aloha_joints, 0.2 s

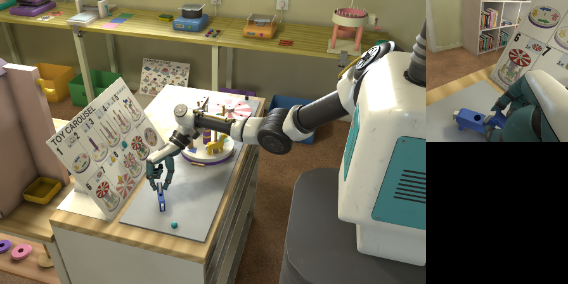R joints 34 20 51 70 -73 -44, 551 -249 865, -12 50 -86, 86 49 17, 7, tips 15 30 124, 15 61 126, 7 44 74, -10 40 66, -21 39 59. Torso joints 449. Base. Camera 150 540 1652, 23 -78 -58, -96 -28 0
[0.598, 0.356, 0.894, 1.227, -1.281, -0.775, 0.07, 0.015, 0.030, 0.124, 0.015, 0.061, 0.126, 0.007, 0.044, 0.074, -0.010, 0.040, 0.066, -0.021, 0.039, 0.059, 0.449, 0.000, 0.000, 0.000]

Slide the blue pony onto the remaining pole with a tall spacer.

[0.598, 0.356, 0.894, 1.227, -1.281, -0.775, 0.00, 0.015, 0.034, 0.124, 0.016, 0.055, 0.126, 0.006, 0.044, 0.073, -0.010, 0.040, 0.065, -0.021, 0.039, 0.060, 0.449, 0.000, 0.000, 0.000]
